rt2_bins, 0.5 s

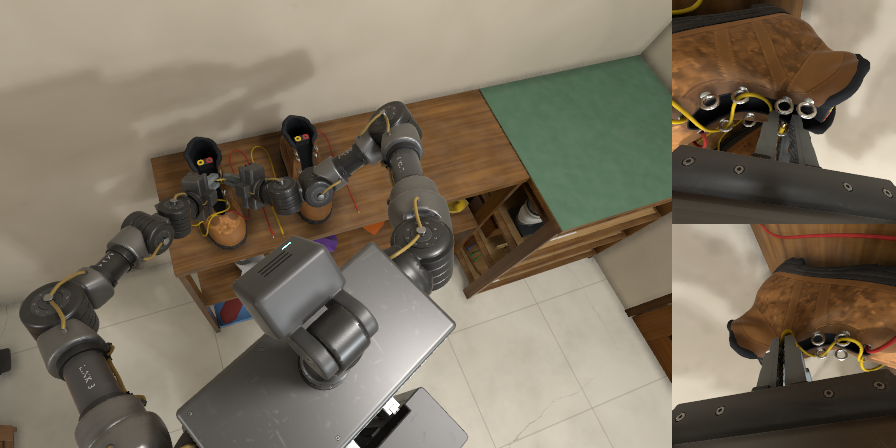R 593 -203 145, 85 22 -47, -52 35 -78, 4. L 611 -168 148, 41 -73 -54, 48 -33 81, 14. Base. Camera 22 92 1196, 24 -36 -90, -69 -72 10

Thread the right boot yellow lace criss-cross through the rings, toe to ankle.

0 128 128 128 128 128 128 209 128 128 128 128 128 128 254 128 128 128
